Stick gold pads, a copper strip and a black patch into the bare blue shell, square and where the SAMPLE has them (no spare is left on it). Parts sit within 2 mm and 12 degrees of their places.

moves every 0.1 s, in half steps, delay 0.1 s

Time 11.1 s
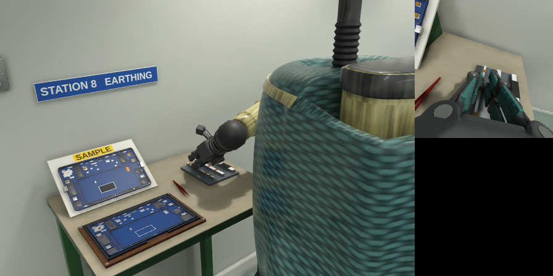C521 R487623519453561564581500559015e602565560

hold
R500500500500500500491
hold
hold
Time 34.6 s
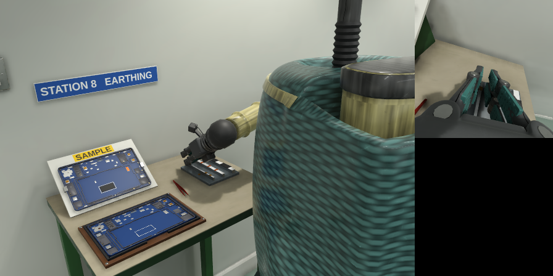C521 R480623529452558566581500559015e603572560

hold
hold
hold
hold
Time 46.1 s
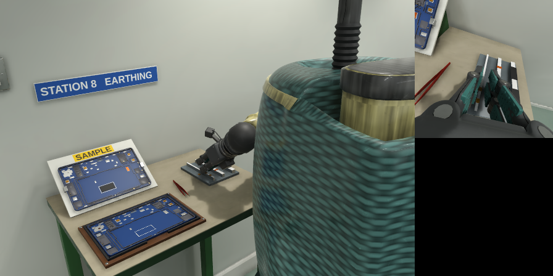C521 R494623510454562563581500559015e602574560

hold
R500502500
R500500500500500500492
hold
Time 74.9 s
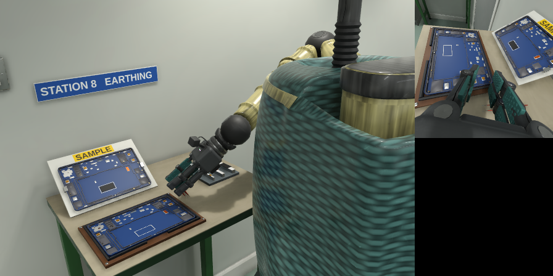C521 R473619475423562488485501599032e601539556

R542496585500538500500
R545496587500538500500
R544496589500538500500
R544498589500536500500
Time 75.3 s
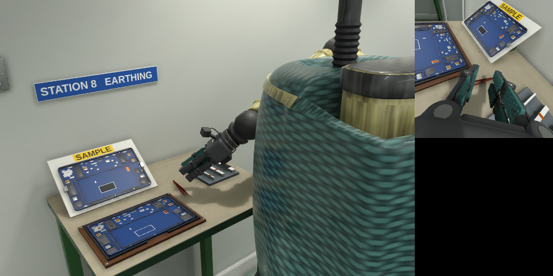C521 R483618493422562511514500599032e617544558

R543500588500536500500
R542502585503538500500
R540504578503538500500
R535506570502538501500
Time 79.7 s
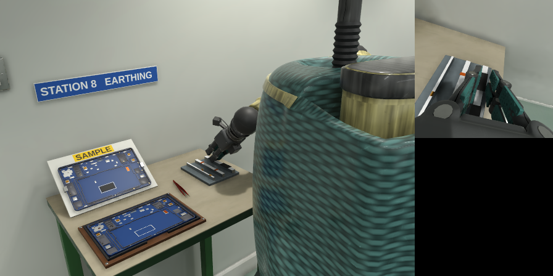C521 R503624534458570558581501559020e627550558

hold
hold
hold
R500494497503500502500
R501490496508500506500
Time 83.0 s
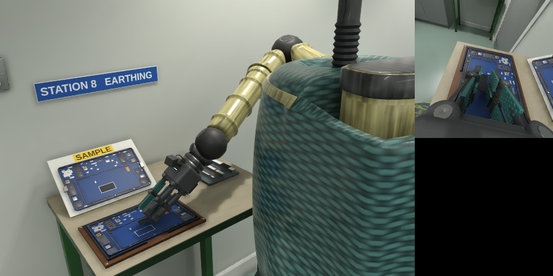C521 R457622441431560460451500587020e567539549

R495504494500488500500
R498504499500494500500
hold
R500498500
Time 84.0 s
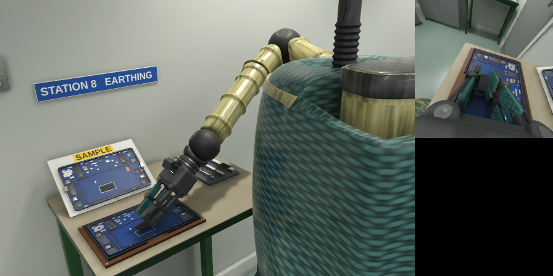C521 R456623439435559453442500581020e564534547

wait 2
R498510499502500497500
R498518499505500494500
R498516499505500494500
R500510500
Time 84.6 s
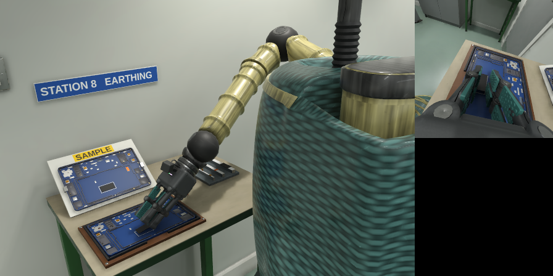C521 R456625439436562454442500581020e562532545

hold
R500502500500500500510
R500500500500500500505
hold
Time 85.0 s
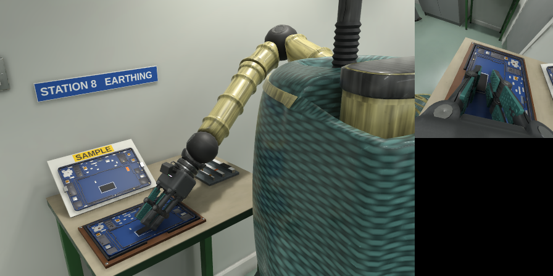C521 R456626439437563455442500581028e561531544

hold
hold
hold
R497494498
R495490496500500500484
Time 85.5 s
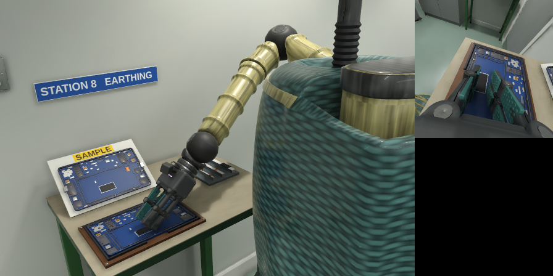C521 R456626439437563455442500581025e561531544

R490492493
R485496489
R487502491
R490506493
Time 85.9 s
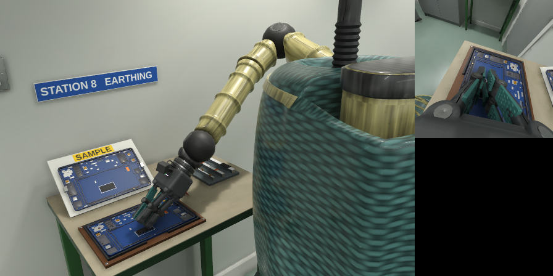C521 R453624437437563455442500581007e559529543

R495506496
R498504499
R500504500
hold
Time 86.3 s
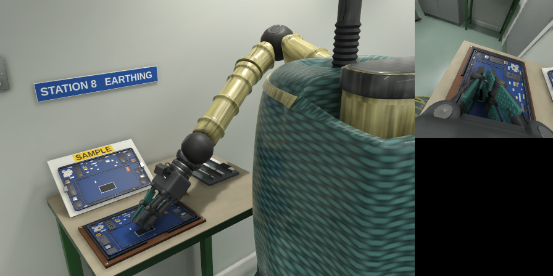C521 R453625437437563455442500581007e557531542

R500504500
hold
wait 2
R500500500
R497498498
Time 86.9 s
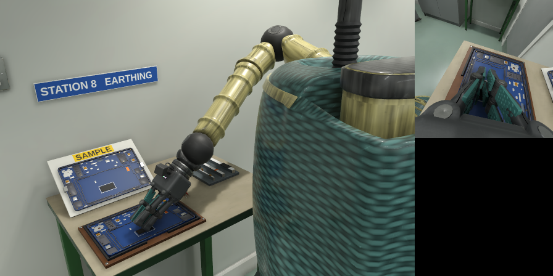C521 R453625437437563455442500581007e557531543

R489498492
R481498486
R485500489
R496502495
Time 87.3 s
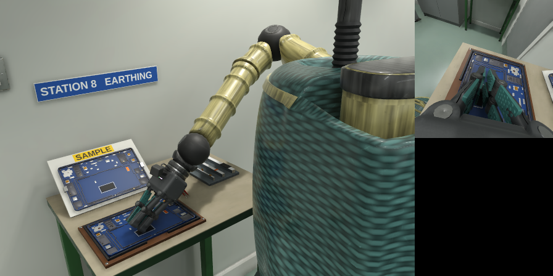C521 R450625435437563455442500581007e555531541

R501504498
hold
R500502500
R500502500
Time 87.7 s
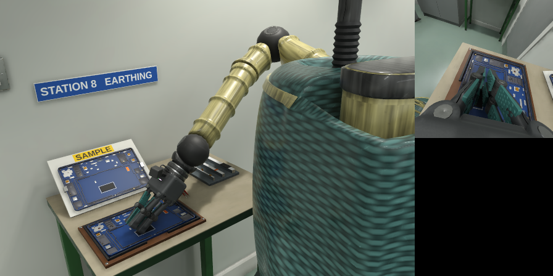C521 R450626435437563455442500581007e554532541

hold
R500500500
R500498500
R505494504
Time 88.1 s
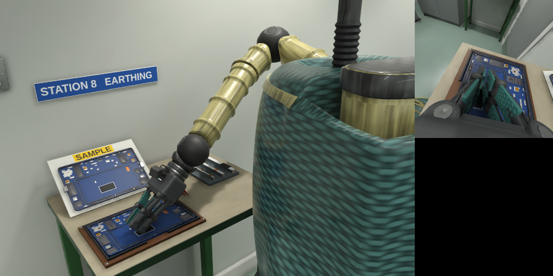C521 R450626435437563455442500581007e554532541

R523496516
R539498528
R529500521
R510504507
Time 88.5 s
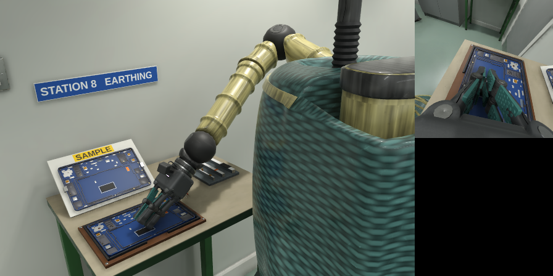C521 R455625439437563455442500581007e560531543

hold
R498504499
hold
R500502500
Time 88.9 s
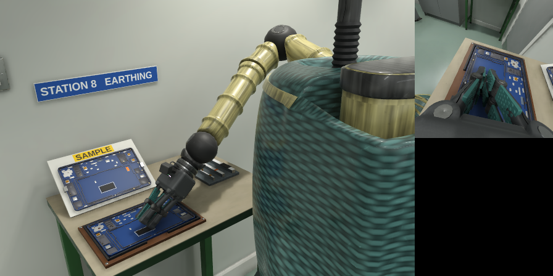C521 R456626439437563455442500581007e561531544

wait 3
R500500500
R500494500
R500488500
R502486501
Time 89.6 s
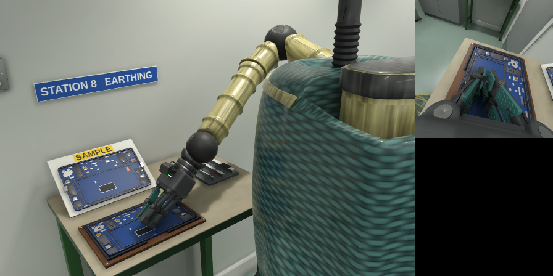C521 R456625439437563455442500581007e561530544

R504486505500500500540
R508474513500500500540
R512460521500500500540
R520444534500500500540
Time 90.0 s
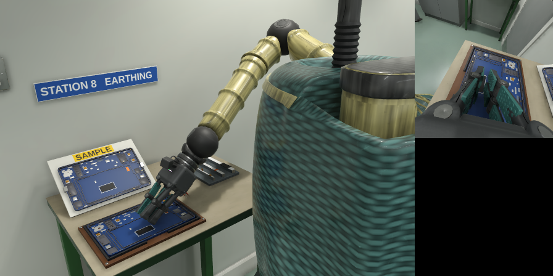C521 R456621441437563455442500581021e563525543

R524432545500500500534
R530428551
R530434551499498502500
R524446545
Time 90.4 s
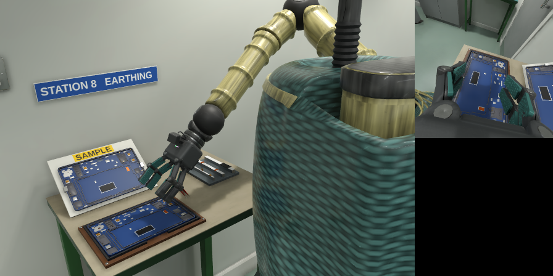C521 R462607450437563455442500581080e576503537

R519458536
R511474523
R506486512
hold
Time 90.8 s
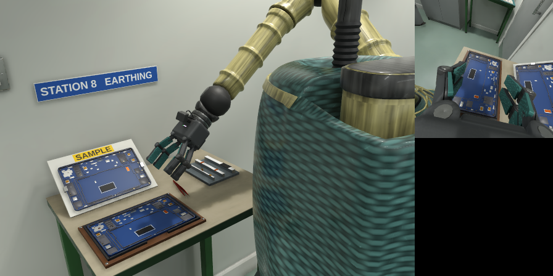C521 R466598457436562454441500581080e586489529

hold
hold
hold
hold
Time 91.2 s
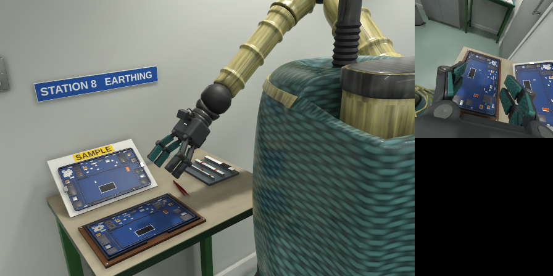C521 R467597458437562454441500581080e587487529

hold
hold
hold
hold
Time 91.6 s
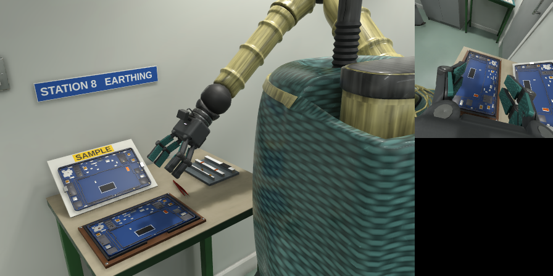C521 R467597458437562454441500581080e587487529

hold
hold
hold
hold
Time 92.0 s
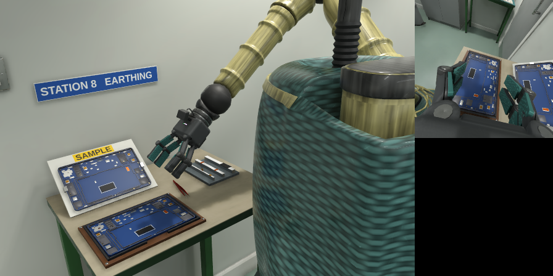C521 R467597458437562454441500581080e587487529

done
